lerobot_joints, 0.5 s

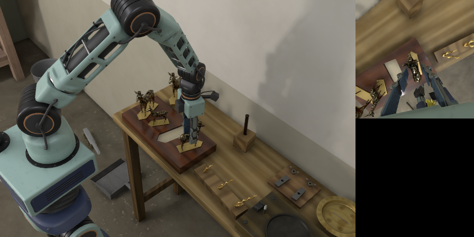R joints 34 43 22 111 -29 32 31, 470 -132 108, 0 0 -100, -40 -92 1, 45. Torso joints 452. Base. Camera -243 -759 1081, 52 50 -69, 69 -72 0
{"j1.pos": 34.2, "j2.pos": 42.9, "j3.pos": 22.0, "j4.pos": 110.6, "j5.pos": -29.2, "j6.pos": 32.2, "j7.pos": 31.1, "grip.pos": 32, "t1.pos": 451.7, "forward.pos": 0.0, "left.pos": 0.0, "turn_left.pos": 0.0}

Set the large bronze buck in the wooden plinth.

{"j1.pos": 30.7, "j2.pos": 37.6, "j3.pos": 26.4, "j4.pos": 107.9, "j5.pos": -25.0, "j6.pos": 40.4, "j7.pos": 30.9, "grip.pos": 44, "t1.pos": 451.6, "forward.pos": -0.2, "left.pos": 0.2, "turn_left.pos": 0.0}
